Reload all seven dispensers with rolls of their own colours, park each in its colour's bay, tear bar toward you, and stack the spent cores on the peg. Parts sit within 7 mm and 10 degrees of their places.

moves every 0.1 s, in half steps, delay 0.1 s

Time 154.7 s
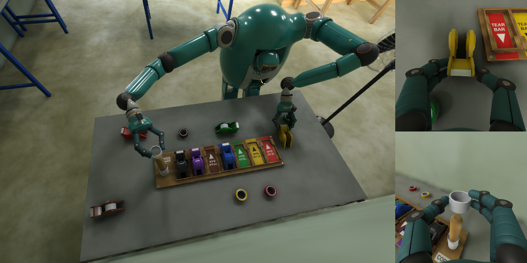C560 R461660319554522419421481442037t500469646i512522646m488525647e464653433 L622710379505573432400500493038t500528645i512472646m488472646e677620415

R501556498
R500554500
R500550500502502501500
R501550498503502502500
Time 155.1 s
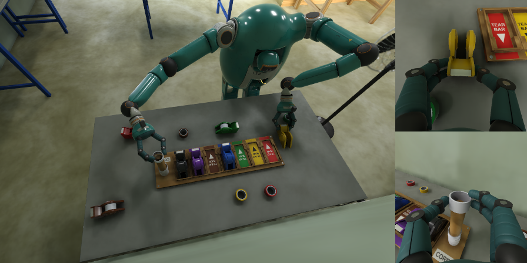C560 R461672319554522419421481442037t500469646i512522646m488525647e466658433 L622710379505573432400500493038t500528645i512472646m488472646e677620415

R501556498508500505500
R501572498517500511500
R502588497523500515500t500501500i500499500m500498500
R502578497520500513500m500499500
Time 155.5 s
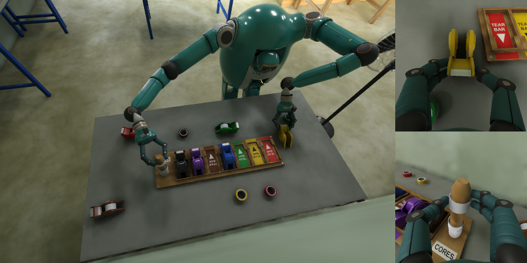C560 R461686319552532421421481441038t500469646i512523647m488525647e468661429 L622710379505573432400500493038t500528645i512472646m488472646e677620415

R501556498512500508500t500499500i500501500m500501500
R501528498505500503500t500498500i500502500m500502500
R501508498t500496500i500504500m500504500
Rt500495500i500504500m500505500
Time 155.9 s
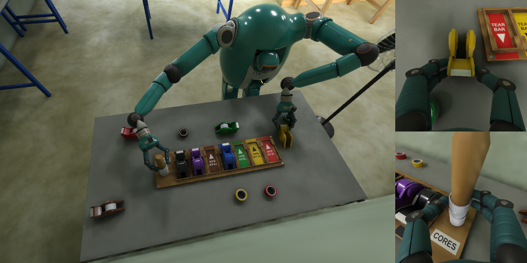C560 R461696319550540423422482440040t500468646i512524647m488526647e471662427 L622710379505573432400500493038t500528645i512472646m488472646e677620415

Rt500494500i500511500m500509500
Rt500498500i500509500
hold
R498498503m500502500
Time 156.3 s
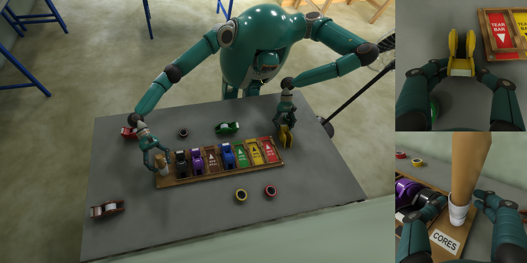C560 R461696319550540424422482440053t500463646i512533647m488533647e471662427 L622710379505573432400500493038t500528645i512472646m488472646e677620415

R489494517i500501500
R478488534e473488535
R478484552503496502500e461480553
R491480566507490507500t500496500i500504500m500504500
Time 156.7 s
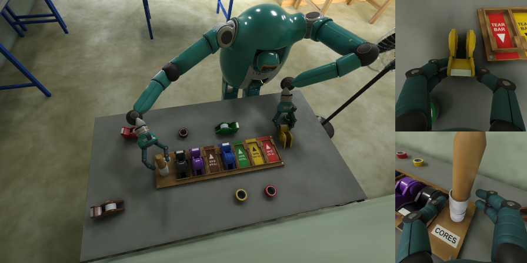C560 R458694324550541424422482439055t500463646i512535647m488535647e465660435 L622710379505573432400500493038t500528645i512472646m488472646e677620415

R529484573513478513500t500494500i500507500m500507500
R565482576519466519500
R584488576522460521500
R590488578521456523500
